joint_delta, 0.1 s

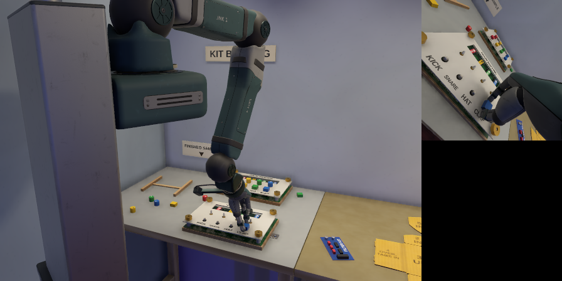R joints -14 87 119 -64 -20, 384 80 52, 9 -19 -98, 87 50 -2, 11, tips 15 28 124, 16 63 125, 7 45 63. Torso joints 932. Base. Camera -223 -601 550, 56 79 -26, 81 -59 -1

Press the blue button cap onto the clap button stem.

R500482519499500499t500500500i500500500m500500500
